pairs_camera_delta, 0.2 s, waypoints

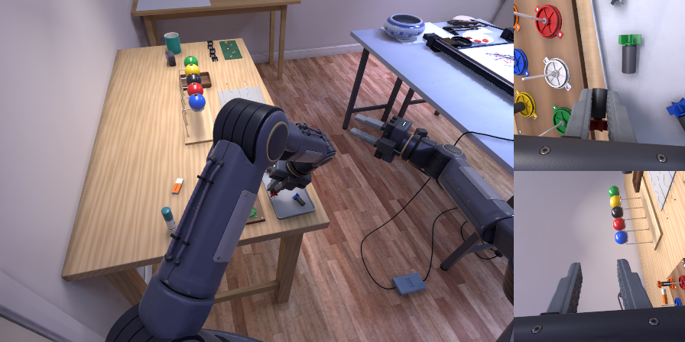R 275 -125 773, -76 -47 45, 0 69 72, 36. L 52 52 864, -44 48 76, 90 31 32, 15. Camera 723, 0 -69 -73

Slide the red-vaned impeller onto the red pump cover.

R: position x=+0 y=+0 z=+0 | L: position x=-9 y=-9 z=+1 rotation rx=-5.0 ry=+1.5 rz=+8.9 grip=-15
